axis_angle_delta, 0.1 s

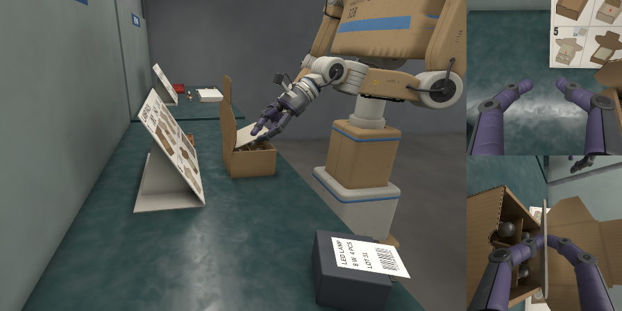R 413 -4 150, 65 72 -22, 35 -3 94, 0, tips 0 -5 145, 0 7 146. L 500 250 210, 75 6 -66, 8 -100 0, 30, tips 0 24 146, 0 -23 146. Base. Camera 684 876 422, -17 -91 -39, -98 18 2

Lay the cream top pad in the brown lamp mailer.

right position: 0.3 0.0 -1.3; rotation: -0.72 0.62 -0.32 0.2; thumb: 0.0 2.7 -1.7; index: 0.0 -4.1 -3.2
left position: 0.0 0.0 0.0; rotation: 0.66 -0.75 0.02 0.1; thumb: 0.0 0.0 0.0; index: 0.0 0.0 0.0
base: 0.0 0.0 0.0
